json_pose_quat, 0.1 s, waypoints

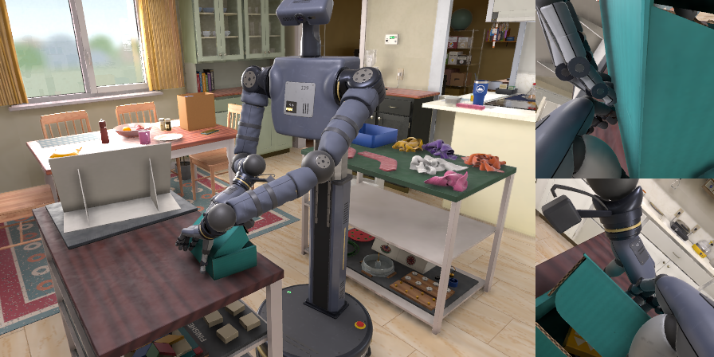R 496 -13 918, 23 -2 -97, 97 -11 23, 88, tips 15 -4 124, 21 101 124, 4 98 124, -13 95 121, -28 97 106. L 606 -30 862, 21 -23 -95, 36 92 -14, 96, tips 15 11 123, 21 -104 125, 4 -104 126, -12 -105 122, -27 -100 105. Base. Camera 1231 771 1468, -72 -60 -34, -63 78 -2
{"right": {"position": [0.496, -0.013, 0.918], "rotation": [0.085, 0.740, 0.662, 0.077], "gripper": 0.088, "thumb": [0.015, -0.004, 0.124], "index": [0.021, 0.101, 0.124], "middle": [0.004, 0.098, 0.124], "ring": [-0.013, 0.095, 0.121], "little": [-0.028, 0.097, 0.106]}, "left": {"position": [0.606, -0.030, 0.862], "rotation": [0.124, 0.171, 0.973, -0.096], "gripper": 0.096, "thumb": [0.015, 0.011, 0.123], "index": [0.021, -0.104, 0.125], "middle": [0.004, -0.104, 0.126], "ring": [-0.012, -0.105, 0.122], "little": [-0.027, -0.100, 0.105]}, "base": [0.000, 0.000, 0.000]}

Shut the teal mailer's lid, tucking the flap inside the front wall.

{"right": {"position": [0.495, -0.013, 0.907], "rotation": [0.057, 0.741, 0.667, 0.052], "gripper": 0.072, "thumb": [0.015, 0.000, 0.124], "index": [0.021, 0.093, 0.126], "middle": [0.004, 0.095, 0.125], "ring": [-0.013, 0.094, 0.121], "little": [-0.028, 0.096, 0.107]}, "left": {"position": [0.607, -0.030, 0.862], "rotation": [0.123, 0.171, 0.973, -0.096], "thumb": [0.015, 0.009, 0.124], "middle": [0.004, -0.105, 0.126], "ring": [-0.012, -0.104, 0.122], "little": [-0.028, -0.102, 0.104]}}
